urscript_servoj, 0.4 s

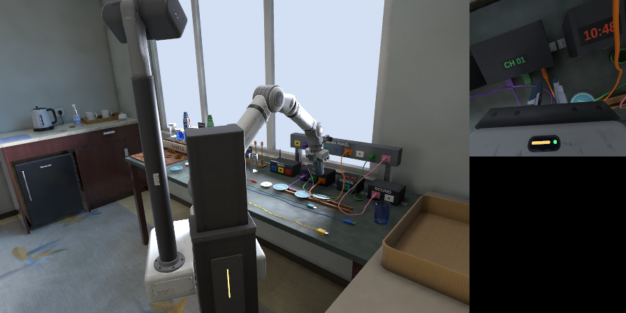R joints 58 46 79 -4 44 15, 409 -586 92, 6 -19 -98, -94 -33 0, 21. Torso joints 430. Base. Camera -815 88 615, 93 -19 -30, -22 -97 -6
servoj([1.0186, 0.7978, 1.3821, -0.0665, 0.7624, 0.2622])
rq_move(205)
set_torso([0.430])
set_base([0.000, 0.000, 0.0000])

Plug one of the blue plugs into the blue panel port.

servoj([1.0266, 0.7536, 1.4084, -0.1128, 0.8274, 0.5861])
rq_move(109)
